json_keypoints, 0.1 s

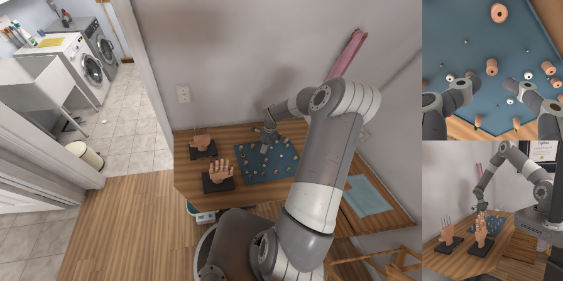R 618 39 76, 0 -18 -98, 97 -23 4, 29, tips 0 -28 176, 30 125 157, 0 25 178, -30 125 157. Base. Head 20 54. Camera 9 182 880, 55 20 -81, 34 -94 0
{"arm": {"points": [618.3, 59.8, 193.7, 594.1, 44.1, 74.6, 641.9, 32.9, 76.5], "thumb": [0.0, -27.8, 175.7], "index": [30.3, 124.5, 156.8], "middle": [0.0, 24.5, 177.7], "ring": [-30.3, 124.5, 156.8]}, "base": [0.0, 0.0, 0.000], "head": [0.350, 0.942]}

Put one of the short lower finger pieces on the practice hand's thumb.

{"arm": {"points": [617.4, 62.1, 180.8, 593.6, 45.7, 61.8, 641.2, 34.7, 63.9], "thumb": [0.0, -28.4, 175.7], "index": [30.3, 124.2, 156.8], "middle": [0.0, 25.2, 178.0], "ring": [-30.3, 124.2, 156.8]}}
